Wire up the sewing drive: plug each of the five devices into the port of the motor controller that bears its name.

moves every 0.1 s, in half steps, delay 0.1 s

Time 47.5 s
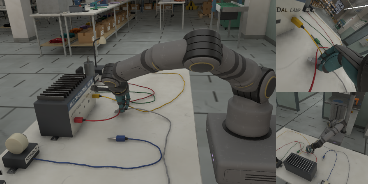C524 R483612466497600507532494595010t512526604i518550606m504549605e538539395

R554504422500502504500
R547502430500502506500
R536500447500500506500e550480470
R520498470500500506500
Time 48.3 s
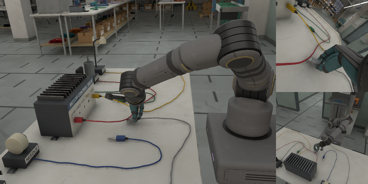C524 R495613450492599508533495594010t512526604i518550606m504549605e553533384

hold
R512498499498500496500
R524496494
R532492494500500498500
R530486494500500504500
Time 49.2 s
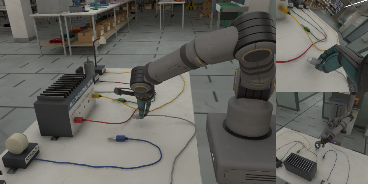C524 R501608449486599509533496594010t512526604i518550606m504549605e561529383

R463468537503500520500
R445480546503500514500
R430492555501500510500
R422496564501502510500
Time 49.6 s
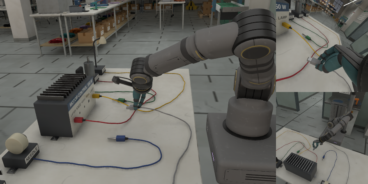C524 R494603455475596510533499594010t512526604i518550606m504549605e561528384

R417500568
R415502570e422522554
R410506565
R408508557
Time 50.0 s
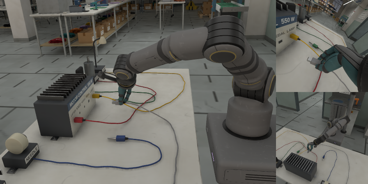C524 R478603468472595511534499594010t512526604i518550606m504549605e544533393

R415510540
R426510527500498502500
R443508514
R459504509
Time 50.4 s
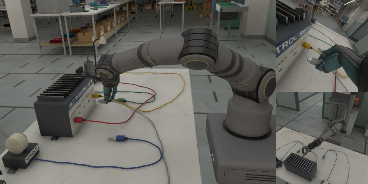C524 R466604473471595511534499594010t512526604i518550606m504549605e536539399

R476502504
hold
R498500502
hold
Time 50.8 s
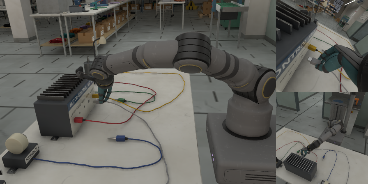C524 R461605473471595511533500594010t512526604i518550606m504549605e533542402

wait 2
R492498503
R486498505498498502500
R480500505
R480500505
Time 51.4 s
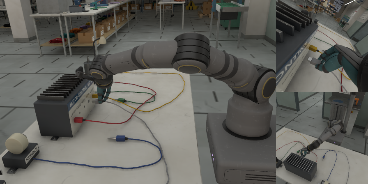C524 R460605474470595510533500594010t512526604i518550606m504549605e532542403

R482500503
R484498503
R488498503
R488500503
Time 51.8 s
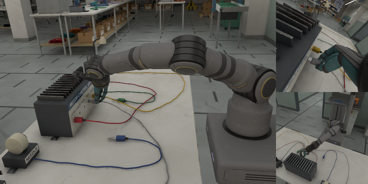C524 R457605474470595510533501595010t512526604i518550606m504549605e530544405

R490500503
R490500503
hold
hold
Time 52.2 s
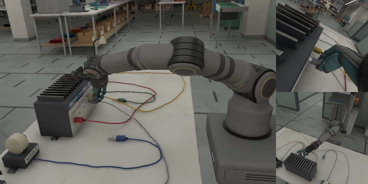C524 R456605475470595510533501594010t511527604i518550606m503549605e530545406

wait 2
R492498501t504518494i499487495m500494498
R490498499t504522491i499484493m500493497
R488498499t504523491
R488500499i498483493m501493497
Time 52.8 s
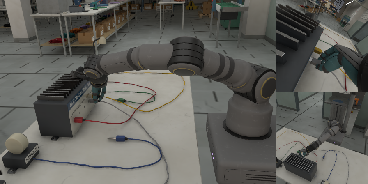C524 R455605474470595510533501595010t512527604i519550606m503549605e529545406

R488500499
R486500497
hold
hold
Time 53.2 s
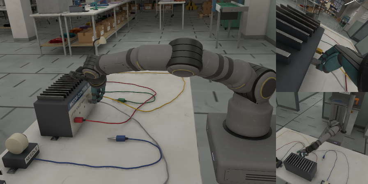C524 R455605474471595510533500594010t511527604i515550606m503549605e529546406

hold
hold
hold
hold
hold
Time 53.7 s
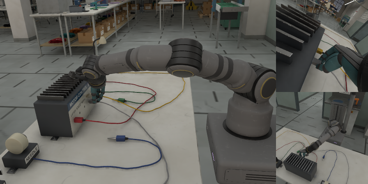C524 R454605474471595510533500594010t511527604i515551606m503549605e529546407

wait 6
R484496501
R480496501
R476496502
R478498500
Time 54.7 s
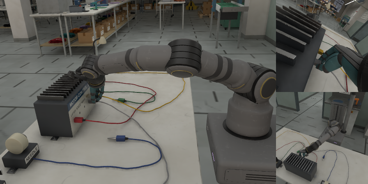C524 R453605475471595510533500594010t511528604i515551606m503549605e528547407

R478496498
R480496497
R488498499
R496500502
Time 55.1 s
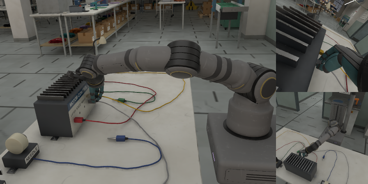C524 R453604475472595510534500594010t510528604i515551606m502550605e528548408

R500500502
R504500504
hold
hold
